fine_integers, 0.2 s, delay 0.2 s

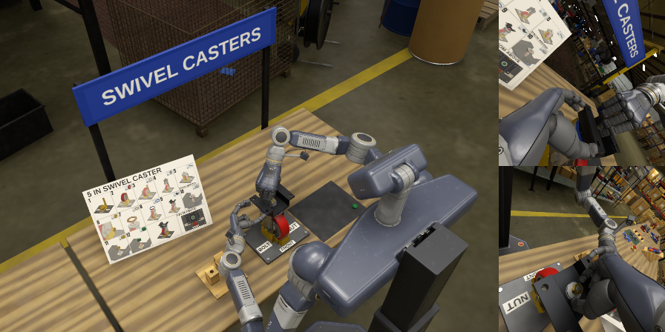R 473 9 205, 0 1 -100, -50 87 0, 17, tips 15 25 124, 15 69 125, 6 44 74, -10 40 66, -21 39 59. L 470 90 205, 2 -100 0, -100 -2 10, 70, tips 15 -4 124, 24 -89 126, 7 -89 125, -10 -40 66, -21 -39 59. Base. Camera -310 731 1472, 55 -43 -72, -63 -78 -1
47299,861,20549,-8123,30292,73,1684,1458,2469,12415,1538,6933,12522,614,4371,7388,-960,4012,6569,-2139,3918,5949,46966,8953,20453,12657,-11249,11532,6984,1473,-419,12427,2381,-8920,12571,657,-8886,12548,-974,-3989,6611,-2110,-3860,5923,0,0,0

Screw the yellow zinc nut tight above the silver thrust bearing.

47302,862,20552,-8119,30292,71,852,1513,3130,12414,1549,6284,12531,606,4388,7413,-964,4014,6571,-2124,3930,5992,46962,8937,20456,12655,-11253,11529,6953,1455,-422,12429,2381,-8920,12471,650,-8850,12531,-981,-4065,6573,-2083,-3863,5925,-5,-9,1
